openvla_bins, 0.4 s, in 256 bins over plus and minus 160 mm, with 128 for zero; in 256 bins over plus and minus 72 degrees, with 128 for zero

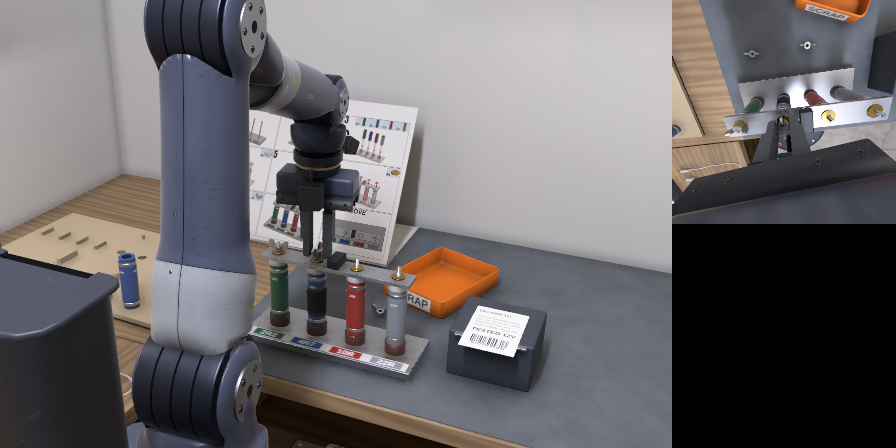R -27 35 1136, -1 91 41, 97 11 -22, 18. Camera 652, 1 -91 -41

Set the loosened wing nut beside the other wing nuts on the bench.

128 128 128 128 128 128 3
